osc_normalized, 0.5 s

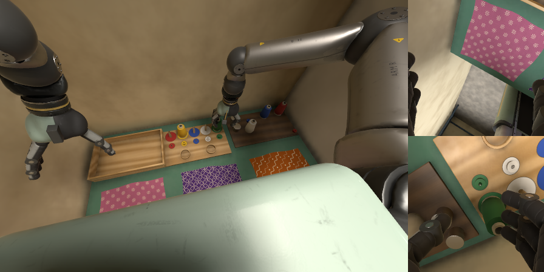R 479 -193 941, 0 1 -100, 40 92 1, 57, tips 0 -38 145, 23 36 147, 0 37 146, -23 37 146. L 314 288 1148, -31 29 -91, 25 -89 -37, 126, tips 0 76 145, 23 -74 147, 0 -74 147, -23 -74 147. Base. Head -12 60. Camera 118 -14 1489, 49 -10 -87, -21 -98 0

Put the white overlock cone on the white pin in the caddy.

[0.016, -0.376, 0.008, -0.004, 0.006, -0.488, 0.08, 0.000, 0.000, 0.000, 0.000, 0.000, 0.000, 0.000, 0.000, 0.000, 0.000, 0.000, 0.000, 0.000, 0.000, 0.000, 0.000, 0.000, 0.000, -1.00, 0.000, 0.000, 0.000, 0.000, 0.000, 0.000, 0.000, 0.000, 0.000, 0.000, 0.000, 0.000, 0.000, 0.000, 0.000, 0.000, 0.000]
